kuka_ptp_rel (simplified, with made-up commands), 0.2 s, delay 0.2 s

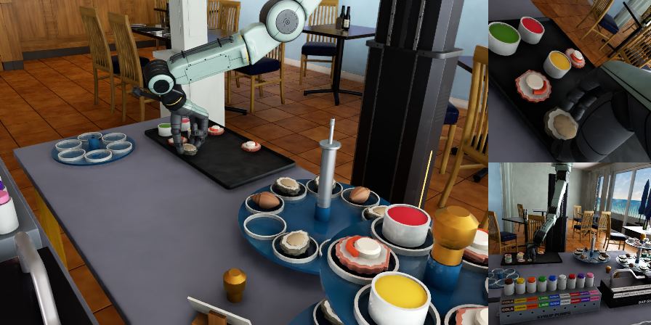R joints 25 32 41 -25 -100 137, 484 -301 33, 1 0 -100, -94 -33 -1, 44, tips 19 22 149, 31 87 150, 8 83 150, -13 49 72. Torso joints 826. Base. Camera 1037 721 517, -54 -73 -43, -81 59 1

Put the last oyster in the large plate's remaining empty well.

PTP_REL {A1 -2.01, A2 -1.52, A3 5.35, A4 -0.33, A5 -3.34, A6 -1.66}
GRIP(28.7)
SET_ring({ring_x 0.0, ring_y 0.5, ring_z -0.9})
